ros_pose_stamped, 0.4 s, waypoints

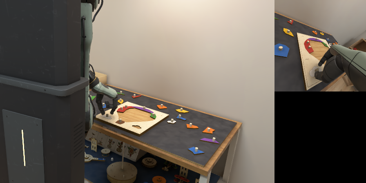R 435 60 54, 4 -4 -100, 55 -84 5, 12, tips 19 33 148, 21 76 151, 8 51 87, -13 49 79. Base. Camera -655 -477 579, 89 32 -32, 36 -93 8
pose: {position: {x: 0.4351, y: 0.0600, z: 0.0542}, orientation: {x: 0.958, y: 0.285, z: 0.014, w: 0.024}}
gripper: {position: 0.0116}
thumb: {thumb_x: 0.0193, thumb_y: 0.0328, thumb_z: 0.1484}
index: {index_x: 0.0208, index_y: 0.0762, index_z: 0.1506}
middle: {middle_x: 0.0078, middle_y: 0.0508, middle_z: 0.0873}
ring: {ring_x: -0.0132, ring_y: 0.0486, ring_z: 0.0793}
base: {forward: 0.0000, left: 0.0000, turn_left: 0.000}

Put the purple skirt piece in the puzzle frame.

pose: {position: {x: 0.4516, y: 0.0450, z: 0.0842}, orientation: {x: 0.958, y: 0.285, z: 0.014, w: 0.024}}
gripper: {position: 0.0083}
thumb: {thumb_x: 0.0193, thumb_y: 0.0365, thumb_z: 0.1484}
index: {index_x: 0.0207, index_y: 0.0761, index_z: 0.1505}
middle: {middle_x: 0.0082, middle_y: 0.0523, middle_z: 0.0899}
ring: {ring_x: -0.0132, ring_y: 0.0481, ring_z: 0.0787}
base: {forward: 0.0004, left: 0.0000, turn_left: 0.001}
